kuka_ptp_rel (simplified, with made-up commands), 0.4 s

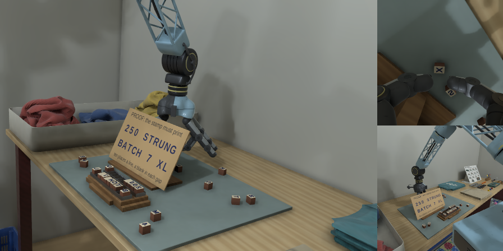R joints 6 49 24 97 -27 38 62, 744 179 59, 0 0 -100, 87 -49 0, 20, tips 0 -23 158, 30 124 157, 0 21 160, -30 124 157. Torso joints 514. Base. Camera 288 -922 443, 40 88 -25, 92 -39 8

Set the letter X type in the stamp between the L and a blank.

PTP_REL {A1 0.09, A2 1.22, A3 0.03, A4 -0.46, A5 -0.01, A6 -0.57, A7 -0.72}
GRIP(20.4)
